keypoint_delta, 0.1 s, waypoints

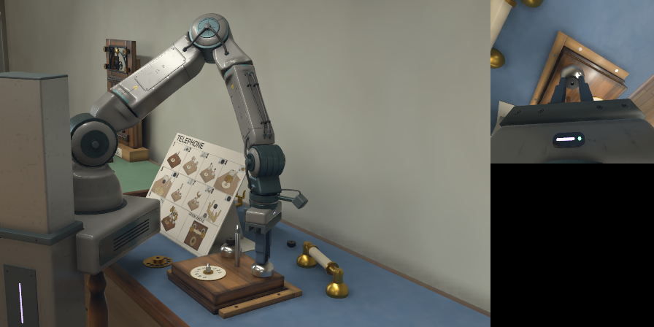R 51 515 1282, 0 100 0, -38 0 -92, 23. Base. Camera 606, 0 23 97, 100 -2 0

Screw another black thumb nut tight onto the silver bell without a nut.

R500501499506499514495499488 B500500500
